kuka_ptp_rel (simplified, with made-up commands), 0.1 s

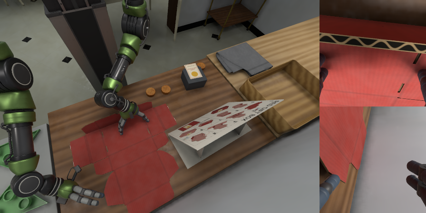R joints 15 18 46 44 -55 -91, 636 -174 84, 60 78 -19, 10 16 98, 98, tips 0 -58 145, 12 57 147, -12 57 147. L joints -44 -3 80 -38 -96 -35, 393 49 17, 31 -2 -95, -2 100 -3, 126, tips 0 76 145, 12 -76 146, -12 -74 147. Torso joints 760. Base. Camera 680 41 736, -41 22 -88, 41 91 3

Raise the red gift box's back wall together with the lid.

R: PTP_REL {A1 -0.96, A2 -0.69, A3 2.78, A4 -2.13, A5 -1.25, A6 3.24}
R: GRIP(93.4)
L: GRIP(119.5)
